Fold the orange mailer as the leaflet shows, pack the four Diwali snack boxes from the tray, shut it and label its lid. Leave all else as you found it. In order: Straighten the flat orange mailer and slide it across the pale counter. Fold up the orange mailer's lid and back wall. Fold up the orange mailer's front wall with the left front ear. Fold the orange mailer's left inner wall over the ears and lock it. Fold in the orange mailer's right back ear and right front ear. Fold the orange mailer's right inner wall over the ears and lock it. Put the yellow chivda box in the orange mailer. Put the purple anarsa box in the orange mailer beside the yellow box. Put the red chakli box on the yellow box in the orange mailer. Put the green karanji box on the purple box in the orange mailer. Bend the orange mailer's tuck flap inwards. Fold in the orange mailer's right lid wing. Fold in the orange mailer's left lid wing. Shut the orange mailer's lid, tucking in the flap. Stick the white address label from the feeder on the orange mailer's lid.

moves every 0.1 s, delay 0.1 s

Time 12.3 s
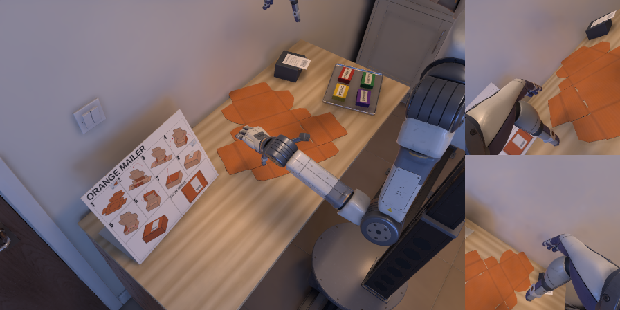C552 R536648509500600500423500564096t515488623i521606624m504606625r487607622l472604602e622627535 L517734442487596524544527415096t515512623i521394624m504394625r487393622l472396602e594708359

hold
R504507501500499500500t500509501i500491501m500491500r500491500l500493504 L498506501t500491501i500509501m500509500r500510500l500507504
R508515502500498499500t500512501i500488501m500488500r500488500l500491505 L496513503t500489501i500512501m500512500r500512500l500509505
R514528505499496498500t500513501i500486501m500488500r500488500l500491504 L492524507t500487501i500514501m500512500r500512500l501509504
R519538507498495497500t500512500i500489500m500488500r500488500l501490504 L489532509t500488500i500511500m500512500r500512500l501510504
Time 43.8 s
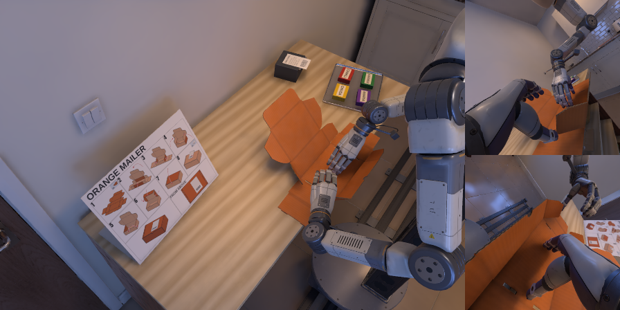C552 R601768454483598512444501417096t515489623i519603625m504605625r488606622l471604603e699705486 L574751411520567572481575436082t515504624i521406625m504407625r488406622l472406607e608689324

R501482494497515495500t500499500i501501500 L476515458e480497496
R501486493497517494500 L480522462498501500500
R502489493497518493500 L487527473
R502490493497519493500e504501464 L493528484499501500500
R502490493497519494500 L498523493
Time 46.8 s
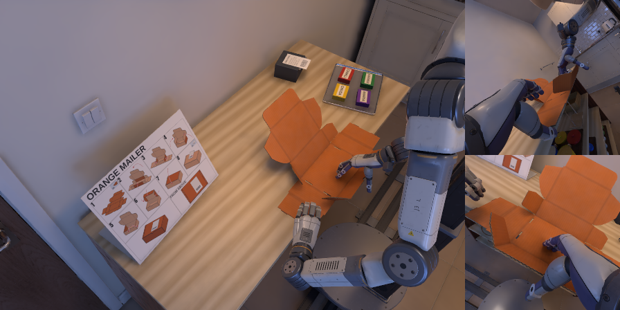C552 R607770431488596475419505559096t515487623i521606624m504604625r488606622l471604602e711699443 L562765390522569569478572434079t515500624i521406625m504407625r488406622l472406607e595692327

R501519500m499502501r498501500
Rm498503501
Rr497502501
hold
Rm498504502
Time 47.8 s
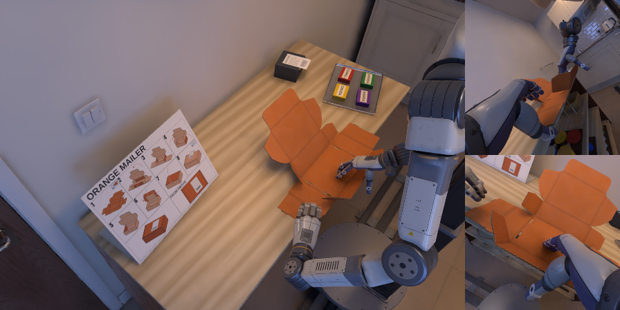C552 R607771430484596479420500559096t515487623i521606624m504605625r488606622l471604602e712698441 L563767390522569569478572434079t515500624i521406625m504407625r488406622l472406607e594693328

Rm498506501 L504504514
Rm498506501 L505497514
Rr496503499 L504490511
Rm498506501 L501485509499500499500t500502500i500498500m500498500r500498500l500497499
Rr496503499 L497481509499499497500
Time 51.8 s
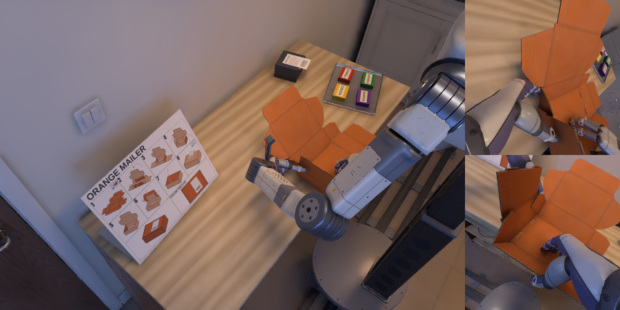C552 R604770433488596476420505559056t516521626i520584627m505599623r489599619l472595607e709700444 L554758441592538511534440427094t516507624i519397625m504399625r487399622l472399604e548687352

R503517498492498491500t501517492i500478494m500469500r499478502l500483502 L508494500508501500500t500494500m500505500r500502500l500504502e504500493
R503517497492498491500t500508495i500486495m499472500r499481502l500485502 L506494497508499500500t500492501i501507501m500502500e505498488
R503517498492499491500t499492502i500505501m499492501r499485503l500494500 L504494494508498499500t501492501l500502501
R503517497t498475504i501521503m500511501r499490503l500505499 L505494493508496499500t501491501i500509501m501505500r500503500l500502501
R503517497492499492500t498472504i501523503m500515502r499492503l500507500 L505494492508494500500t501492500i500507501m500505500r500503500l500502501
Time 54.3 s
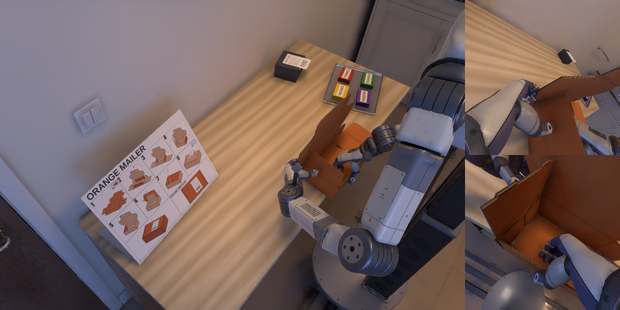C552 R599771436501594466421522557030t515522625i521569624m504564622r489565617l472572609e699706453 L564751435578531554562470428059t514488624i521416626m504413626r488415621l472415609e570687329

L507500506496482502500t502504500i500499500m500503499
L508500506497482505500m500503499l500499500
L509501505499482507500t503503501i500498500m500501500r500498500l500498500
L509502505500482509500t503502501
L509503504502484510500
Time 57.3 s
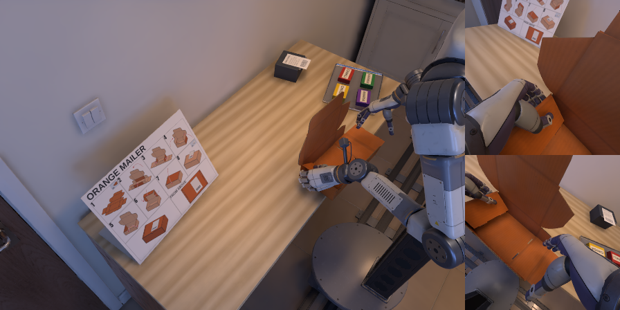C552 R631747476505595470414520547096t515487623i521606624m504606625r487607621l472602604e730683495 L568761437493574567594482529037t520477624i521425625m504424625r488424622l472421610e625696338

R504538528502495494500 L502506500496491497500t495502500i500505500m500505500r500505500l500503500e493507508
R502532520502496495500 L502505501494492500500t497497500m500505500r500505500e493507509
R501522514501497497500 L503505501492495503500t499497500m500505500r500505500e492508510
R501512506 L503506502489497507500t500492499i500504499m500501500r500505500l500507500e491509512
L503506503487499510500t501477495i499511497m500504498e489510513
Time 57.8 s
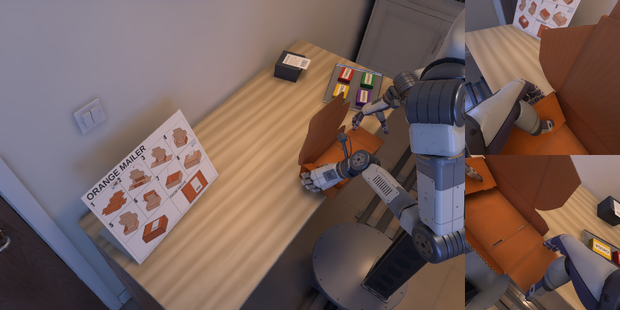C552 R633762488515595473413525541096t515487623i521606624m504606625r487607621l472602604e726682504 L569763437485580558589485543043t516485625i521427626m504428625r488427622l472423610e621699342

L503505503487500511500t501464489i499519495m500507497e488509515
L503505503488501510500t502466488i499521494m500508497e488509514
L503504503491501508500t501479493i499521494m500508499r500503500l501503500e493507512
L502503502494500506500t500493499i500514497m500504501r500506500l501506500e498504509
Lt499499501i500510498m500502501
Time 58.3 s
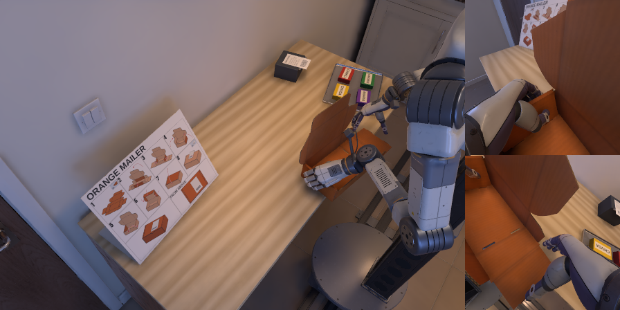C552 R633762488515595473413525541096t515487623i521606624m504606625r487607621l472602604e725683504 L570765437471586542589508544015t517463620i520432625m504435623r488432622l472431610e616704348

Lt498503502i500508499m500499501
Lt497506502i500506499m500498500
Lt497507501i500504499m500497500
Lt498506501
R500501499 L501502501499501501500t499500500i500505499m500500501
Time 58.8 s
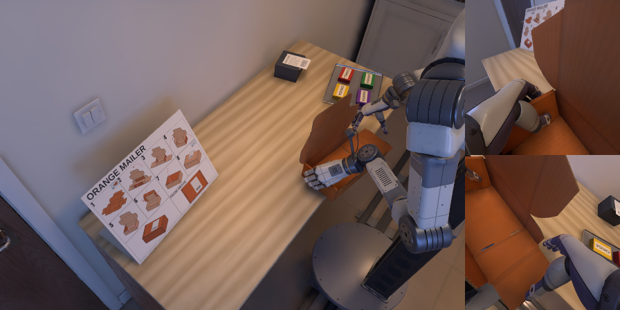C552 R633762488515595473413525541096t515487623i521606624m504606625r487607621l472602604e725682504 L570765437469586541589510544024t516472623i521434625m504433624r488437622l473435610e616704350

R502503498501501500500 L501503501497503504500t500490498i499510498m500503500
R504506495501502500500 L501505501496505508500t501478493i499515495m500506498
R507509493500503500500 L501506501495507511500t501478493i499515495
R509511490500504500500 L501506501495507512500i500516495m500505499r500503500l500503500
R510512489500505500500 L500506501495506511500t499484495
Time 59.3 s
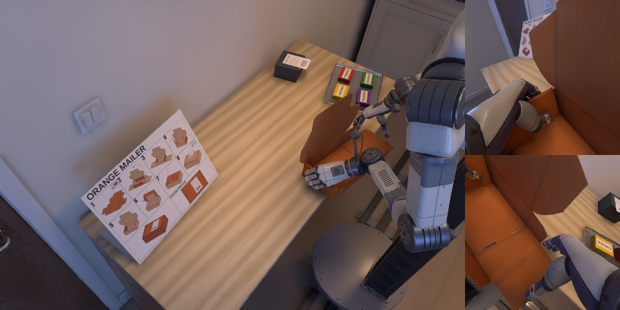C552 R636765486514595473414525544096t515487623i521606624m504606625r487607621l472602604e726683501 L570766437462584538590524537018t518468623i520433625m504438623r488437622l473435610e615704350

R510512489500505500500 L499506500497505507500t499475491i500524492m501506499
R509512490500504499500 L497505500498503502500t497473489i499527490m501507497
R509513491499503499500m500499501 L496505500499501499500t496472489i499529489m501508497r500502500l500501500
R509514491498502498500m500496503 L496504501500500497500
R509513493m501494504 L496503501501501496500t497476489r500501500
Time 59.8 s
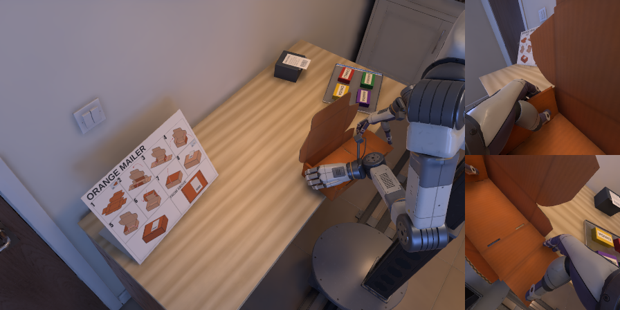C552 R638768482509596475417521551096t515488623i521606624m503612622r487607621l472602604e730684493 L570766437458582538589531533009t519463622i524435625m505442623r488441622l473438610e614705351

R507512494497501495500m501491505 L498501502502501495500t498478490i494526489m500506498r500503500l500504500
Rm501489505 L497501501502501494500m500504499
R506512496m501487505 L497501501502501493500t498477489i494526489m500504499r500503500
Rm501485505 L496500500501501494500t499476489i498526490m500506499r500503500l500502500
Rm501484506 L496500500501501495500
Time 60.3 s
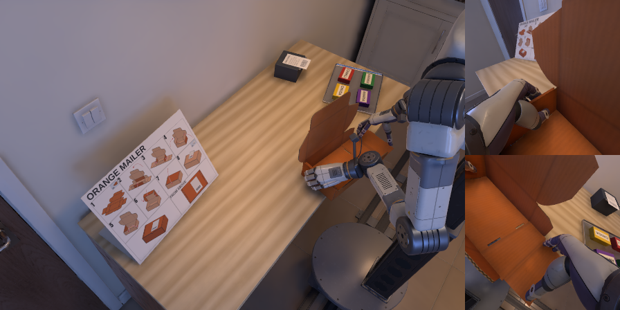C552 R639768481507597477417518553096t515488623i521606624m504614623r487607621l472602604e732684489 L569766437466585541592521534003t517461622i521440625m505445622r488444622l473442610e613704348

Rm501482506 L496500500501501496500
Rm501481506 L497501500501501497500t499473487m500504498
Rm501481505
Rm500480505 L498501501500501499500
Rm500479504
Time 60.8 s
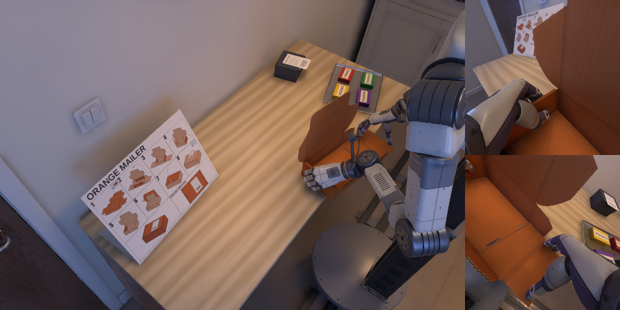C552 R639768481506597477417518553096t515488623i521606624m505612624r487607621l472602604e732684489 L568766436470585542593516534003t517463623i522442625m505447622r488446622l473443610e612703347

Rm500478504
Rm500477504
Rm500477504 Lt498474488i498519491m500503498l500501500
Rm500476504 L499503500499501502500t497481492i498515493m500501499
Rm500476504 L499506500498501504500t496485495i497513495m500500499
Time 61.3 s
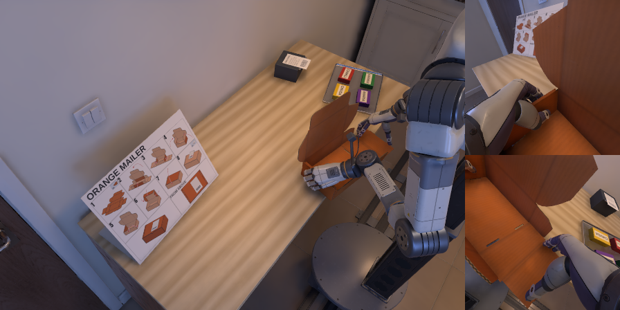C552 R638768482506597477417518553096t515488623i521606624m504610624r487607621l472602603e732684489 L568766437470586542593516534004t518463623i524442625m504447622r488446622l472444610e612703346

Rm500475504 L500509501497501507500t494488496i496512496m500499501
L500513500496500509500t494491497i498511496
L500516500496500510500t494493497i499510496
Rl500502499 L500516500496500509500t499490496i500508497m500499500
L500518500497500508500m500498501
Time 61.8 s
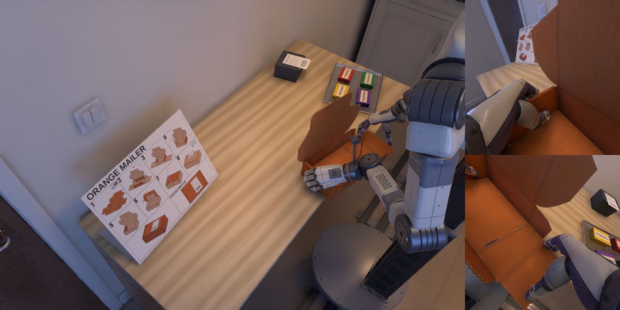C552 R638768481506597477417518552096t515487623i521606624m505606625r487607621l472603603e731684490 L568768437459583538590530532005t518464623i520442625m504446623r488446622l472445610e613705350

Rm499479503 L500519500499500507500t498490497
L500518500501499506500
Lt496492498i499507498
Rm499479503
hold
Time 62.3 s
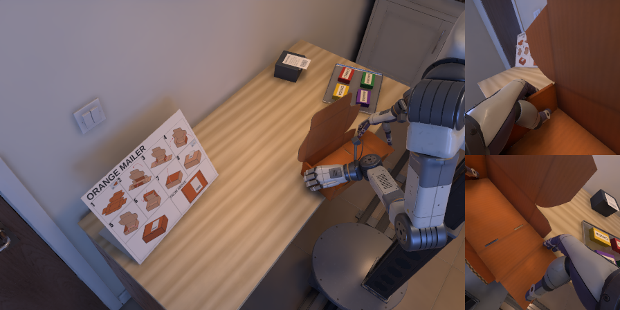C552 R638768481506597477417518552096t515488623i521606624m505606625r487607621l472604602e731684490 L568769437458584534590534527005t520463623i521441625m504444624r488446622l471445610e613705351

Rm498480503
R508511495 L499514500
R508507495 L499510500
R507502497495499493500 L499506499
R505495500496498493500 L499501500
R501490506499496494500m499492501 L499500500
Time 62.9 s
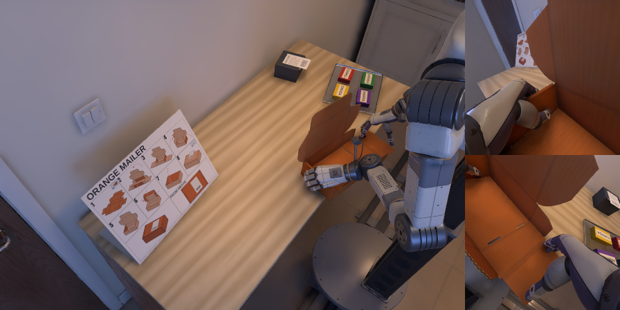C552 R640768480510596475417522551096t515488623i521606624m503592628r487607621l472604602e732683490 L568769436457584534590534528006t520463623i520441625m504444624r488446622l471445610e614705351

R495487513503494495500m500509499 Lt497491497i500508497
R494492517506491494500m501517498
R492499520507489494500m501516497
R494505518506490495500m501510498 L499503501
R497511511505493496500 L499503501
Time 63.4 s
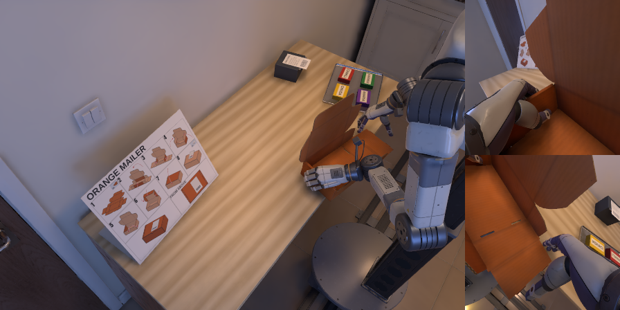C552 R638764488522596485413526541096t515488623i521606624m504603626r487607621l472604602e728684499 L568768436455582535588536530006t520463623i520441625m504444624r488446622l472445610e614705351

R501513503503496498500
R503513496
R505509494
R505506494
R502505496499499499500 L499503501501498502500
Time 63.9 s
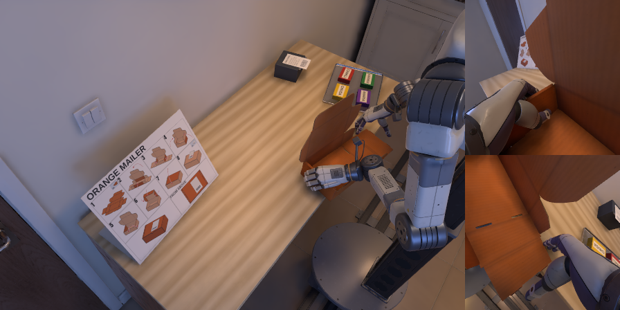C552 R639768489524597490411526538096t515488623i520607624m503607625r487607621l472604602e726685499 L568768436454582535588536530006t520463623i520441625m504444624r488446622l472445610e614705351

R497505500499497498500i501498501 L499503500501496502500
R490504506499494498500i501497501m502498501 L498503499502494502500
R482504513499491498500i502498501m503500501 L498503498502491502500e505504512
R475504519498488498500i501498501m503505500 L497503496501488502500
R472503522499488498500m501509500 L497504496500487502500
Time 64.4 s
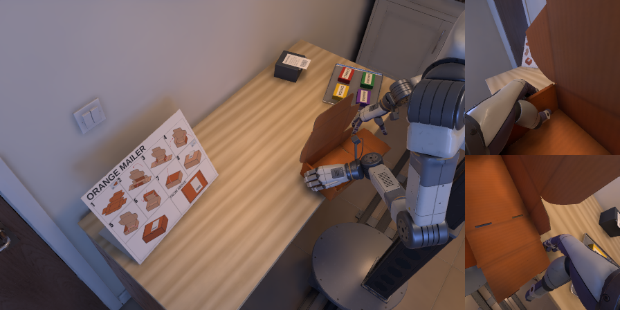C552 R634769492525597493408526531096t515487623i521605624m505598626r487607621l472604602e723686501 L567768435451581532585536537005t520463623i521441625m504444624r488446622l472445610e615706353

R476503521499489499500i499500500m500512499 L497504497501488502500
R483503515499492499500i500501500m499514499 L499503498501491502500
R490502509m499515498 L500504499501494501500
R494499506m499515498 L500505500
R497494504m499514498 L499507500
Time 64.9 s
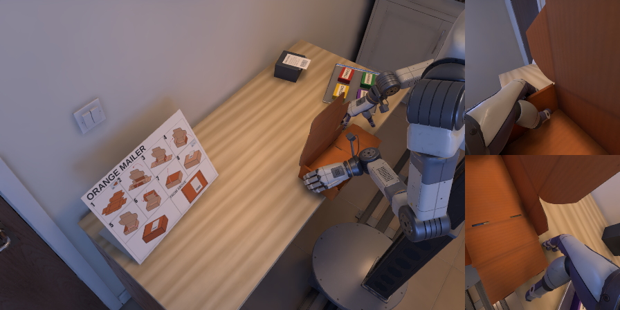C552 R625768499526597496405526517096t515487623i521604625m505604625r487607621l472604602e713688510 L566768434447582524579537549005t520463623i521441625m504444624r488446622l472444610e619707359

R496488504m499509499 L500510500501499502500
R495485503m499498500 L500511500
R496488502m500492501 L500512500
R498493501500499500500m500492501
R499497501m500495501
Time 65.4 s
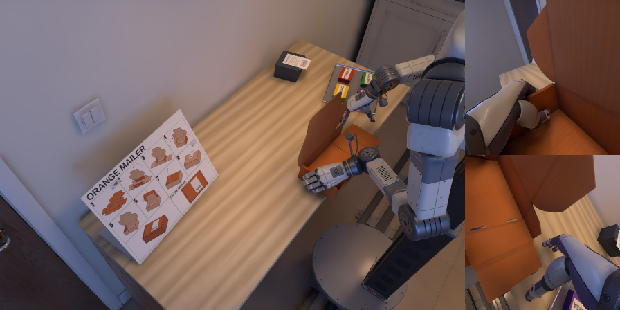C552 R624763501526596495405527517096t515488623i521604625m504610624r487607621l472604602e713687512 L566769434449583522580536548005t520463623i521441625m504444624r488446622l472445610e619707360

hold
hold
Re498498505 L501510499
Re496493512
R499500501e493489518
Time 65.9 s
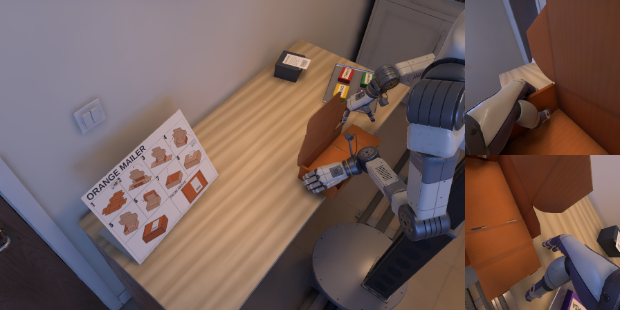C552 R624762501526596496405527517096t515488623i521604625m504607625r487607621l472604602e712686513 L566769434449583522580536548005t520462623i521441625m504444624r488446622l472445610e619707360

Re491488520
Re491487520
Re492490515
Lt497491497i500510497m500501500r500501500l501501500
hold
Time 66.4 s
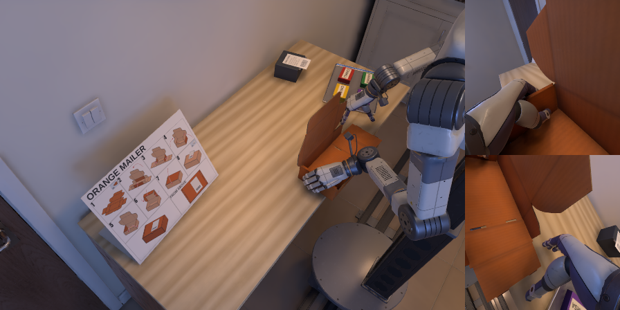C552 R624762501526596496405527517096t515488623i521604625m504607625r487607621l472604602e709681522 L566769434449583522580536548005t520462623i521441625m504444624r488446622l472445610e619707360

hold
hold
R499500500497502502500
R498499500494504504500
R498498500490506507500
R498498499487508510500
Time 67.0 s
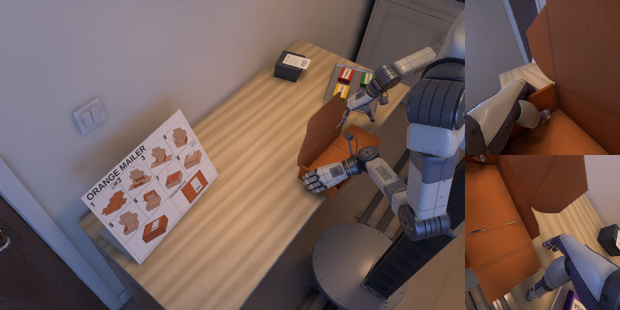C552 R624762501525597493405526518096t515488623i521604625m504607625r487607621l472604602e710679523 L566769434450583522580536548004t520462623i521441626m504445624r488447622l472446610e619707360

R498498499486509511500
R497498497486509511500
R494497492489508510500
R493499485491505507500
R495498477494501502500
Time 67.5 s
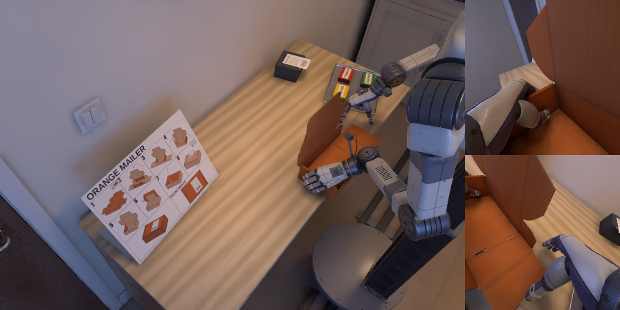C552 R621761498504595468405513527096t515488623i521604625m504607625r487607621l472604602e715675522 L566769434449583522580536548004t520462623i521441626m504445624r488447622l472446610e619707360

R500498471497497497500
R507497467499496494500
R510497465499496494500
R509498466498498495500i500502499
R505499468499501496500
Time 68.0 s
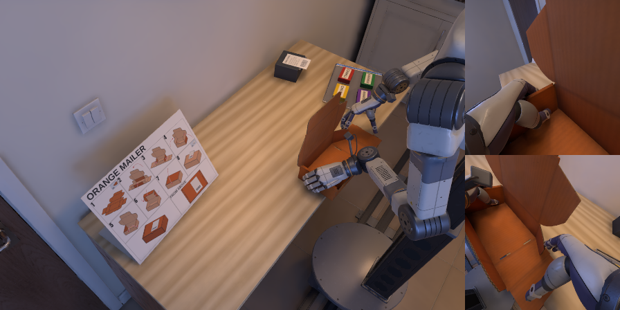C552 R622759484507593463405517524096t515488623i521605625m504607625r487607621l472604602e716679518 L566769434449583522580536548004t520462623i521441626m504445624r488447622l472446610e619707360

R503500475500508498500
R501500481501514501500i501503499
R500502486501517504500e518511466
R499503489502517507500i501504499e519509462
R499504493505515510500i501503499
